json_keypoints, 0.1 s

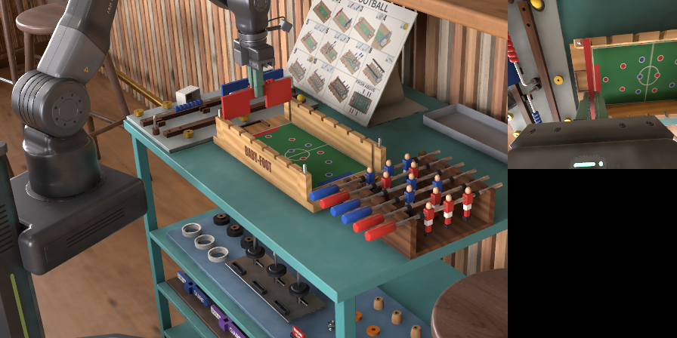R 569 -102 129, 0 0 -100, -33 -95 0, 8. Base. Camera -849 -1341 897, 66 59 -46, 64 -77 -7
{"arm": {"points": [569.6, -101.7, 249.0, 573.9, -89.0, 129.0, 564.8, -115.3, 129.1]}, "base": [0.0, 0.0, 0.000]}

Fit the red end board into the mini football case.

{"arm": {"points": [569.1, -102.1, 242.3, 572.5, -93.0, 122.3, 565.9, -111.9, 122.3]}, "base": [-0.1, -0.1, 0.000]}
